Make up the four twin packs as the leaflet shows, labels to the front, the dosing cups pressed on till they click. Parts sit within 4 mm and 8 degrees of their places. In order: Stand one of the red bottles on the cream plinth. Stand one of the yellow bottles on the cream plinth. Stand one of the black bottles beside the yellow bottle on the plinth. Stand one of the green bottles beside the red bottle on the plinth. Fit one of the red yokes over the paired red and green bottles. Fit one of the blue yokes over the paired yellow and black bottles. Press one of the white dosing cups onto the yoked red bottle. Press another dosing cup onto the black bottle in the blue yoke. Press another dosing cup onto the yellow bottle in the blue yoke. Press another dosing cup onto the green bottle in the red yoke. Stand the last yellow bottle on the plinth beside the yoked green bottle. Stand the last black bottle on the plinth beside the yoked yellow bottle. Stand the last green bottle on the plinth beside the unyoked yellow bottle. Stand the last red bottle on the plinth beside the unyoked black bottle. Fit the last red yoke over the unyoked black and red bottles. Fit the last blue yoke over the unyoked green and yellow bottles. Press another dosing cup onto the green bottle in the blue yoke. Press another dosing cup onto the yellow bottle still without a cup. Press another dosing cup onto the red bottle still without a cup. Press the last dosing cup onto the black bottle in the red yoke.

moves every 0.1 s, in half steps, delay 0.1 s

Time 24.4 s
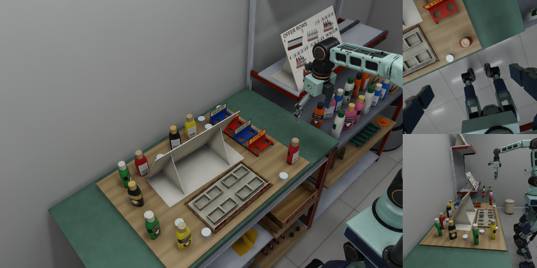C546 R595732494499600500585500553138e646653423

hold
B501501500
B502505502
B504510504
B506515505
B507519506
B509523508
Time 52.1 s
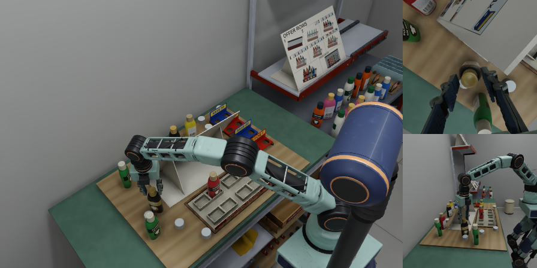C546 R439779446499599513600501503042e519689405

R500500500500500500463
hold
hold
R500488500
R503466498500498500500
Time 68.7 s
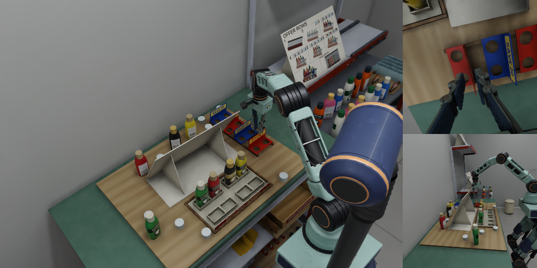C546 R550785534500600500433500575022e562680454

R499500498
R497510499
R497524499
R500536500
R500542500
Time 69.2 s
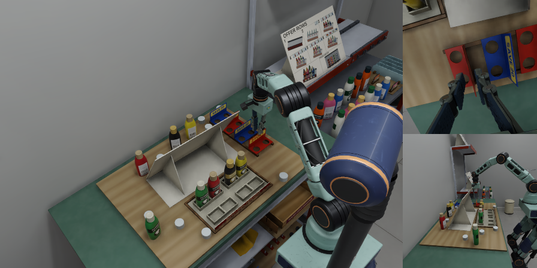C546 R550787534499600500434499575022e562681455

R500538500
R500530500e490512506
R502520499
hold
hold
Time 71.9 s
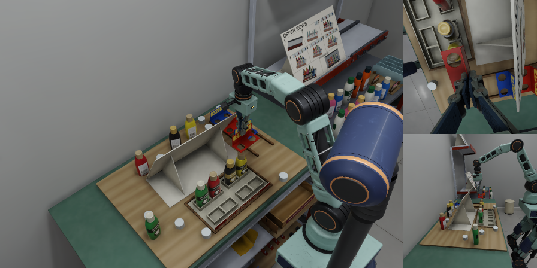C546 R527757500500600500433500574001e564661424

R421504426500502500500
R419506426
R418506424
R418506424498502501500
R424504427
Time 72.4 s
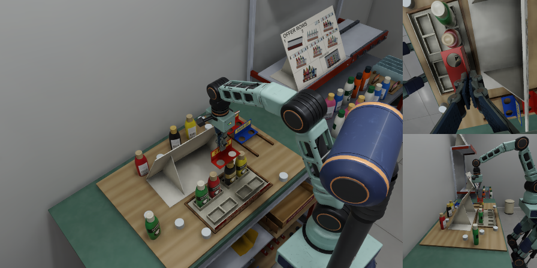C546 R505758479500600501433500574001e560660416

R429502431
R443506446
R460512461
R480510479
R493504493
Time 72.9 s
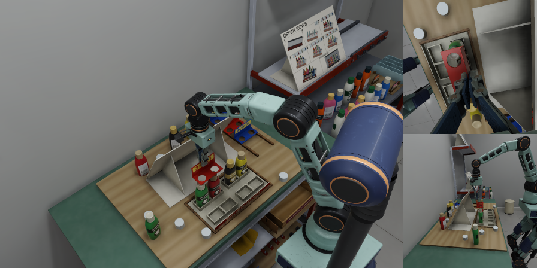C546 R488759463500600500434500575001e555661413

hold
R501500502500502500500
R500500500
hold
hold
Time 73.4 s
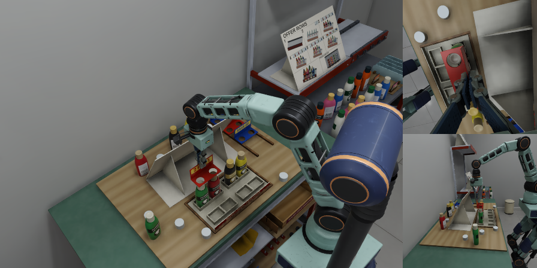C546 R487760462500600500435500576001e554661412

R500514500
R500526500498500501500
R500530500
R500526500e491504496
R500524500
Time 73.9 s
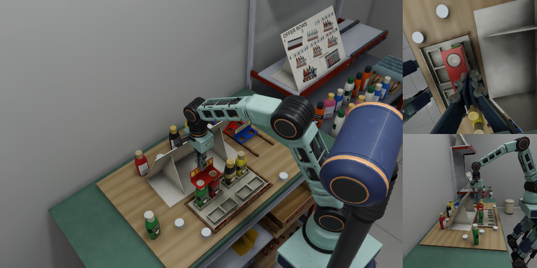C546 R487764462499600499435500576001e553662413

R500524500
R500522500
R500518500
R500512500
hold
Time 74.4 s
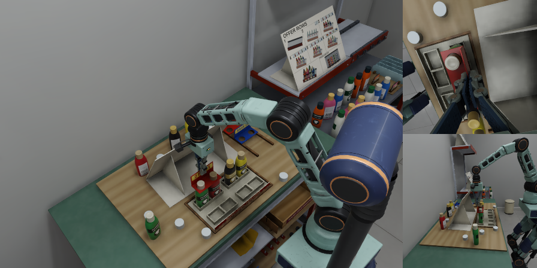C546 R487770462499600499435500576001e551663414

hold
R500502500500500500510
R500502500500500500509
hold
hold
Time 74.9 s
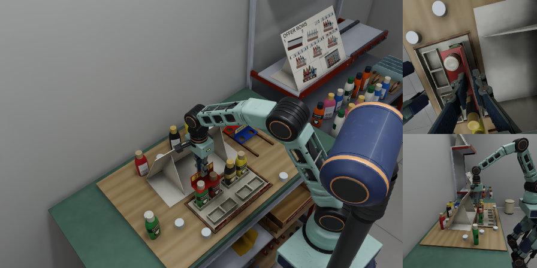C546 R487771462499600500435500576015e550664414

hold
hold
R503478501
R509456506500500500507
R530454526
R553464547498502501500
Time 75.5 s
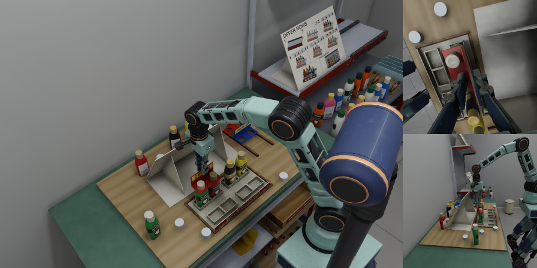C546 R488766462499600500435500576015e552662413

R574476562498504501500
R583482569
R584492568498502501500
R587500568498504501500
R587508564
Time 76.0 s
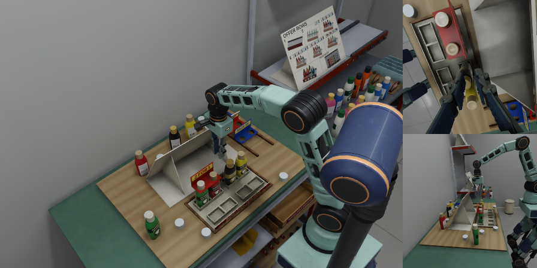C546 R507760478498600499436500577022e561659416

R588512566500502500500
R585516570500502500500
R582520572e501510532
R576524573e495516541
R567528578e494524551
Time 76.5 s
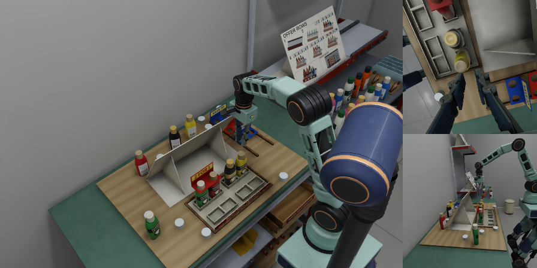C546 R530764497497600498438500578022e565660424

R553532590e490534563
R536536596e484544573
R514536599502498499500e480554578
R497536601503496498500e478564579
R482536600e477574577
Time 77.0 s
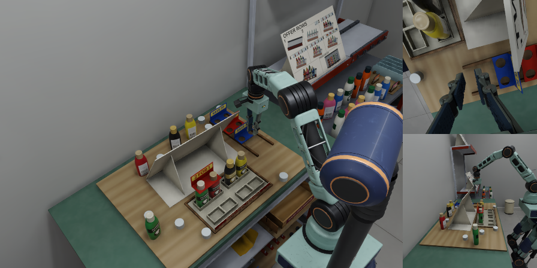C546 R542772521497600497437500578022e562671443

R475536600504496500500
R471534598504496500500
R470532584504496500500
R476528557
R484524536504498500500
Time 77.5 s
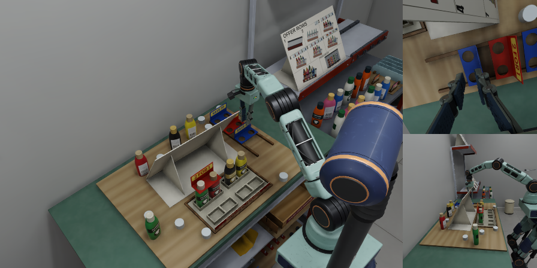C546 R537782547499600499434500576022e557694464

R492512517
hold
hold
hold
R500516500
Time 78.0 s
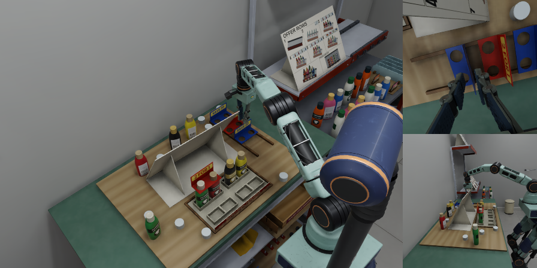C546 R535785551499600500434499575022e557701467

R500532500
R500542500
R500542500
R500536500
R500526500
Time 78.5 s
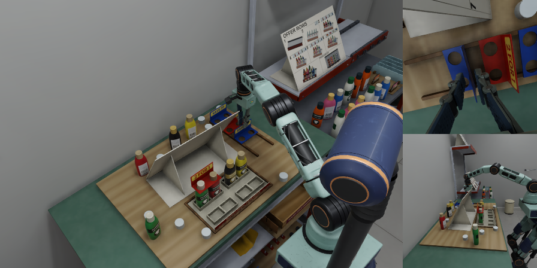C546 R535793551499600500434499575022e556703468

hold
R500504500
hold
hold
R500500500500500500478
hold
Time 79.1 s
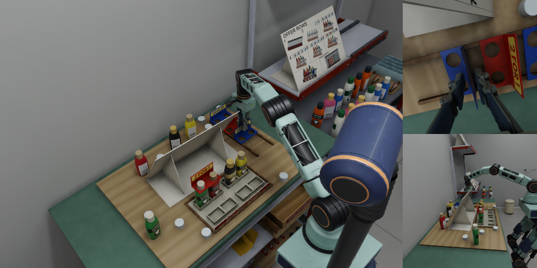C546 R535796552499600501434499575022e556704469

hold
hold
hold
hold
R502488496
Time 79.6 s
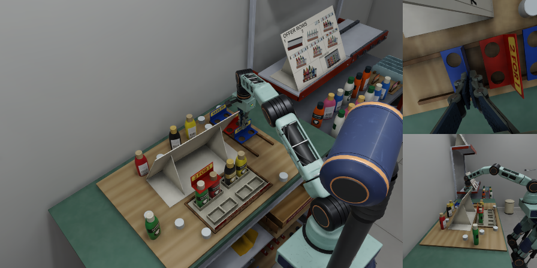C546 R535796552499600501434499575001e556704469

R506468491
R516448473500498500500
R531438451500496500500
R538436432499496498500e512410439
R537434423497496499500e512414432
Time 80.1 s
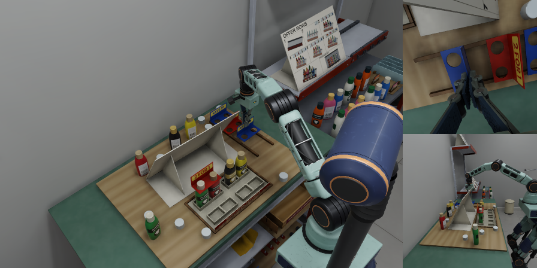C546 R539787546499600501433498574001e558692462

R527434418497496499500
R512432417
R495432416
R476434416
R461444418
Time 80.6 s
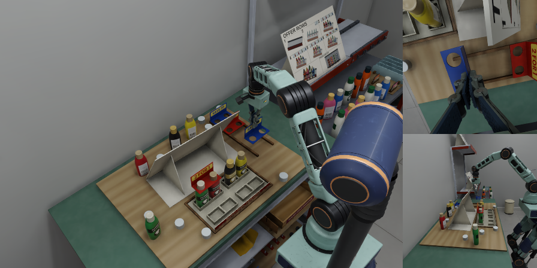C546 R544769524498600502431498572001e563670442

R450454418497504499500
R438466418
R431478418499504498500
R429490424
R433500429497502499500
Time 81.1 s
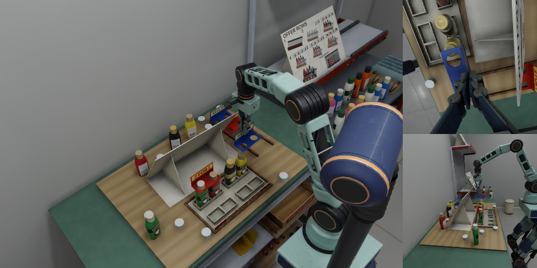C546 R530758502499600501433499574001e565661425

R445508445498502501500
R464514464498502501500
R481514481
hold
hold
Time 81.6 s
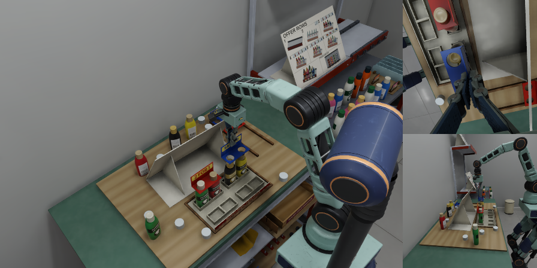C546 R517760489500600500434499575001e563660420

R500500500
hold
R500506500
R500518500
R500528500
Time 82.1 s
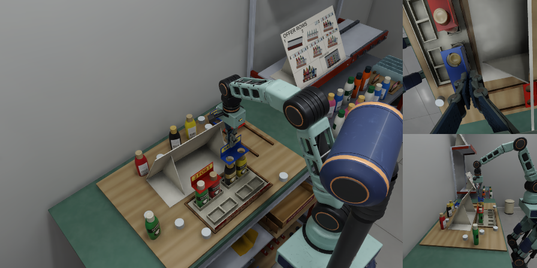C546 R517761489499600500434500575001e563660420

R500528500
R500526500
R500524500
R500524500e487506501
R500520500
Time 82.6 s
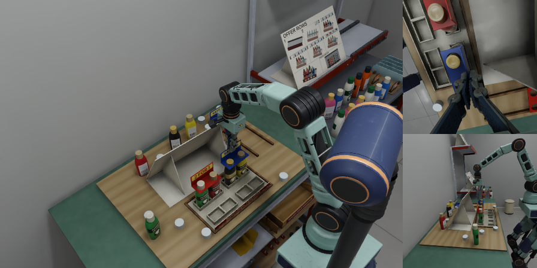C546 R517768489499600500434500575001e561661422

R499516498
hold
hold
hold
R500502500500500500510
R500502500500500500509
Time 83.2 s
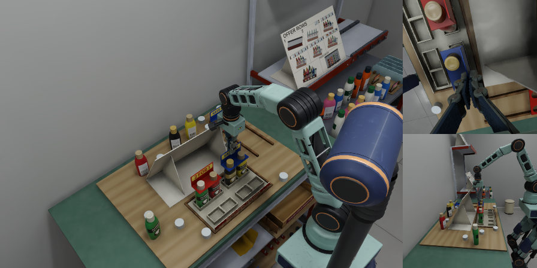C546 R517771489499600500434499575001e559662422

hold
hold
hold
hold
R499478498500502500500
R496456493500504500500
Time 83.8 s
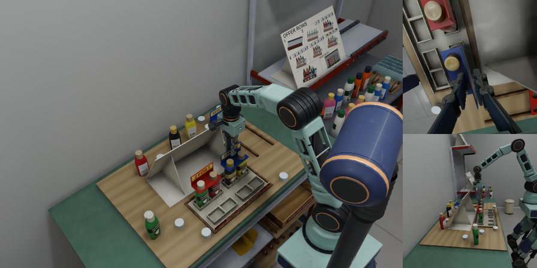C546 R517771488500600500434500575015e560662421

R479452473500514500500
R460464450500526500538
R442474425500538500500
R435478406500546500500
R434486397499548498500
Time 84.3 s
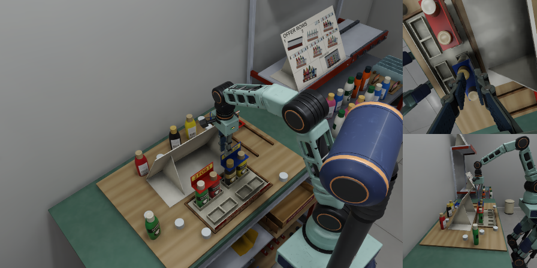C546 R509761478499600501449499586024e562659415

R435492395499550498500
R435504395498552501500
R433516396498552501500
R430532402498552501500
R426548411500552500500
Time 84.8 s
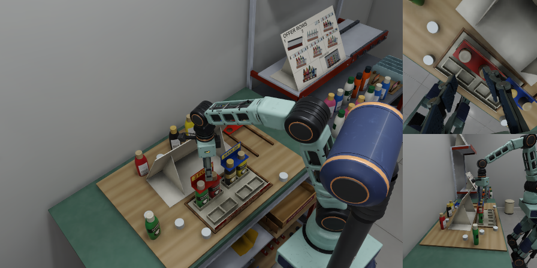C546 R492760450500600500494500600053e560658405

R426564426500552500500e435528474
R428578436498552501500e425536474
R434586454499548503500
R440590467499546503500
R449584478499540503500
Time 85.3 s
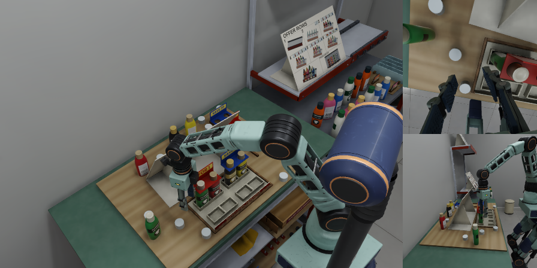C546 R472778431501600500540500592053e542666398

R461572486499530503500
R478552495499520503500
R487536498501512502500
R496518500
hold
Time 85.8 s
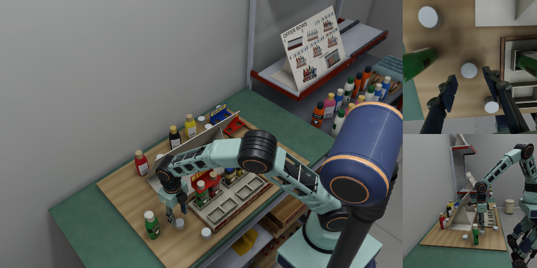C546 R463796427500600500562500578053e529676397

hold
hold
R498514501
R498530501498500501500
R500540500
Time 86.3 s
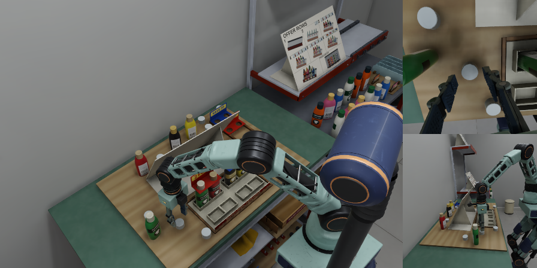C546 R463797427500600500562500578053e528677397

R501540502
R500534500
R500526500
R500512500
hold
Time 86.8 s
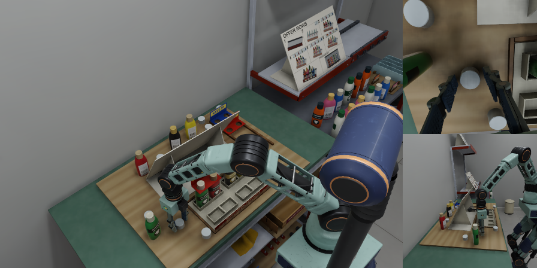C546 R463807427500600500562501578053e524681398

hold
R500500500500500500460
R500500500500500500460
R500500500500500500460
R500500500500500500460
R500500500500500500464
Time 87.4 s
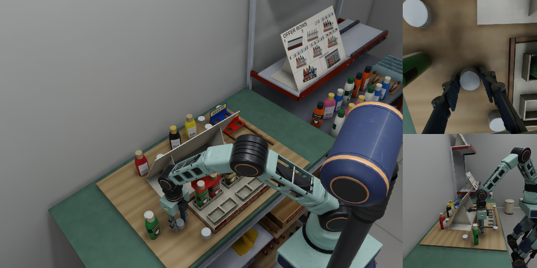C546 R463807427499600500562501578036e524681398

hold
R504488500
R509468499500502500500
R525448499500504500500
R551436499500508500500
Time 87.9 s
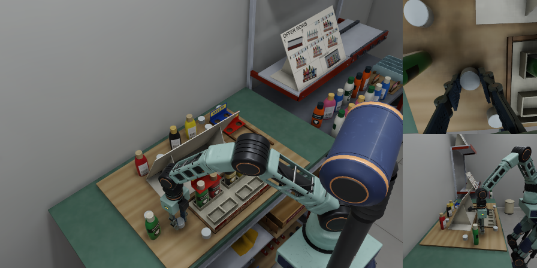C546 R464804427499600500563501578036e526679398

R571430505500510500500
R577430514501510497500
R576432524501510497500
R574434536501508497500
R568436550499506498500
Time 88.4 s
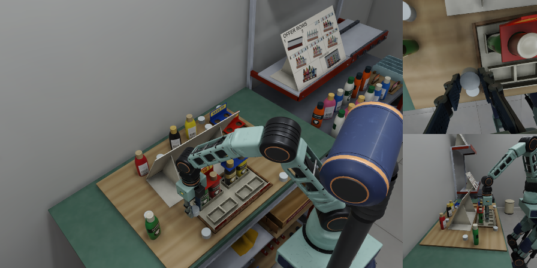C546 R481786429498600500569501572035e545664397

R566440561498506497500
R556444571e541484512
R542448580501504497500e525492513
R527452585501506497500e506500517
R510460585502506499500e489506521
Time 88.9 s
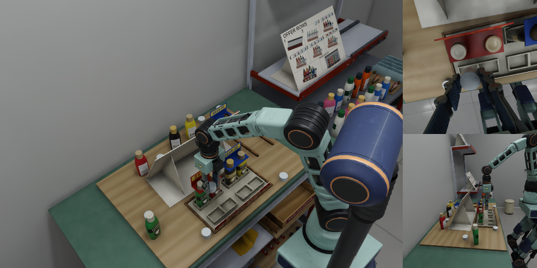C546 R497770446499600500572501569035e559658401

R501474570500504500500
R497490549
R497500525502502499500
R497502511
hold
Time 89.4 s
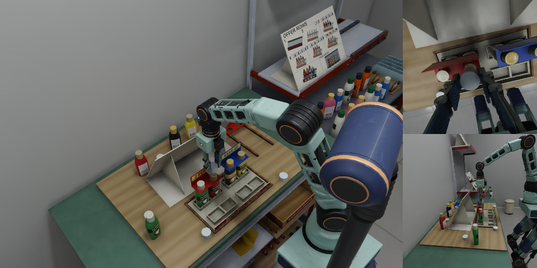C546 R498764462500600499575501566035e555660405

R500500500501500502500
R500500500
hold
R500508500
R500522500
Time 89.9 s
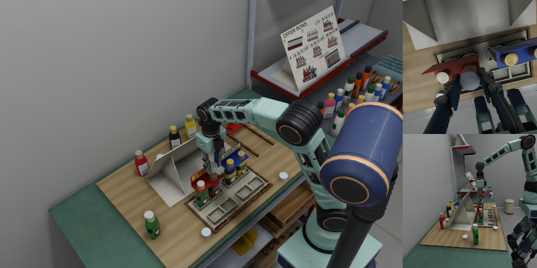C546 R498764462499600500575500566035e556660405

R500532500
R500534500
R500530500
R500524500
R500516500
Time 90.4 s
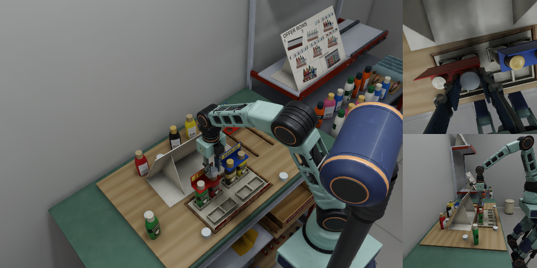C546 R498772462500600500575500566035e552661406

hold
hold
hold
R500512500
R500522500
